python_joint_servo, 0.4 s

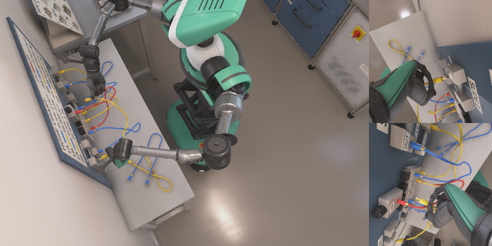R joints 100 52 -87 104 -84 65 -20, 548 -77 1065, 36 84 -40, -2 -42 -91, 0, tips 19 38 107, 20 54 109, 7 45 62, -10 44 56, -22 42 51. L joints 124 50 -120 93 -69 60 -38, 584 174 1042, 35 -76 -55, 3 -58 82, 0, tips 19 -37 107, 20 -53 108, 6 -46 62, -10 -43 56, -22 -42 51. Torso joints 268. Base. Camera 427 619 2209, -15 -33 -93, -88 47 -2
right.servo_j([1.747, 0.900, -1.524, 1.810, -1.460, 1.141, -0.354])
right.gripper.move(0.000)
right.move_thumb(0.019, 0.038, 0.107)
right.move_index(0.020, 0.054, 0.109)
right.move_middle(0.007, 0.045, 0.062)
right.move_ring(-0.010, 0.044, 0.056)
right.move_little(-0.022, 0.042, 0.051)
left.servo_j([2.159, 0.880, -2.093, 1.627, -1.211, 1.056, -0.662])
left.gripper.move(0.000)
left.move_thumb(0.019, -0.037, 0.107)
left.move_index(0.020, -0.053, 0.108)
left.move_middle(0.006, -0.046, 0.062)
left.move_ring(-0.010, -0.043, 0.056)
left.move_little(-0.022, -0.042, 0.051)
torso.move(0.268)
base.move(0.000, 0.000, 0.000)

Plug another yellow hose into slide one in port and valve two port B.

right.move_thumb(0.019, 0.050, 0.099)
right.move_index(0.021, 0.043, 0.101)
left.move_thumb(0.019, -0.048, 0.101)
left.move_index(0.021, -0.042, 0.102)
left.move_ring(-0.010, -0.043, 0.055)
